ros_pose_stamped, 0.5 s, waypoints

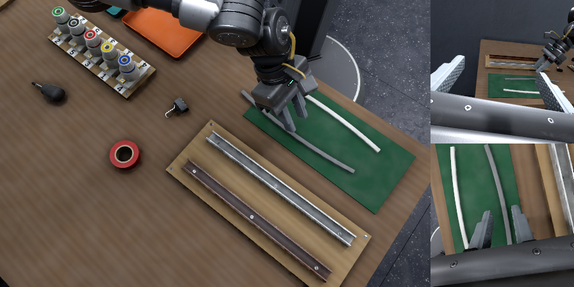R 424 -315 72, 42 27 -87, 53 -85 0, 29. L 473 43 227, 41 -91 -7, -91 -41 -8, 110. Camera 678 -540 715, -37 8 -93, 30 95 -4
right_pose: {position: {x: 0.4240, y: -0.3154, z: 0.0716}, orientation: {x: -0.929, y: -0.266, z: -0.249, w: 0.071}}
right_gripper: {position: 0.0294}
left_pose: {position: {x: 0.4727, y: 0.0427, z: 0.2271}, orientation: {x: 0.599, y: -0.419, z: 0.588, w: 0.345}}
left_gripper: {position: 0.1100}

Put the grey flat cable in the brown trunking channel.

right_pose: {position: {x: 0.4344, y: -0.3081, z: 0.0172}, orientation: {x: -0.939, y: -0.266, z: -0.209, w: 0.059}}
left_pose: {position: {x: 0.4727, y: 0.0424, z: 0.2270}, orientation: {x: 0.599, y: -0.419, z: 0.588, w: 0.346}}
